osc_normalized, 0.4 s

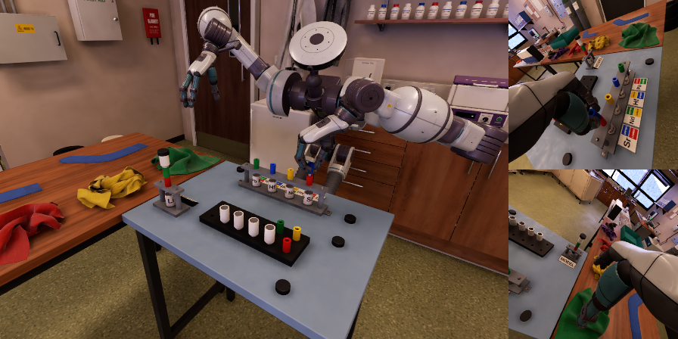R 659 -218 1151, 0 0 -100, 100 0 0, 119, tips 21 -14 152, 30 130 154, 6 130 155. L 651 236 1006, -5 -4 -100, -71 70 1, 9, tips 21 -42 153, 34 -72 155, 8 -70 154. Camera 1387 544 1374, -73 -52 -45, -59 81 1

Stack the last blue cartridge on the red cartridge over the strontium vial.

[-0.001, 0.000, 0.000, 0.000, 0.000, 0.000, -1.00, 0.000, 0.000, 0.000, 0.000, 0.000, 0.000, 0.000, 0.000, 0.000, -0.002, 0.005, -0.052, 0.000, 0.000, 0.000, 1.00, 0.000, 0.000, 0.000, 0.000, 0.000, 0.000, 0.000, 0.000, 0.000]
